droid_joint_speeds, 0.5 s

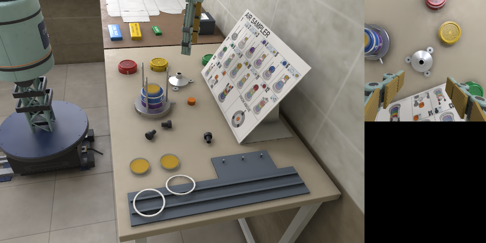R joints 33 42 97 -1 42 -3, 708 -447 169, -1 -1 -100, 49 87 -2, 94. Torso joints 151. Base. Camera 430 -1359 632, 22 72 -66, 97 -23 7

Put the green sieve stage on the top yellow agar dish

[-0.26, 0.14, -0.18, 0.01, 0.04, 0.79, 0.47, 0.000, 0.000, 0.000, 0.000]
